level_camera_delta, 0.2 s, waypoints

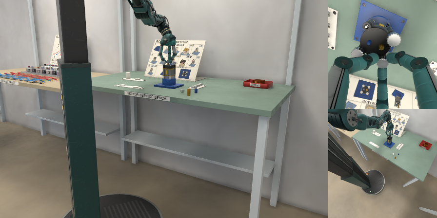R 26 165 1709, 0 100 0, -75 0 66, 17, tips 0 -16 151, 15 8 151, -15 9 152. Base. Camera 1166, 0 26 96, 100 0 0

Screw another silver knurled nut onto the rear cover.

R500498501500460500502t500499500i500500500m499501500 B499500500
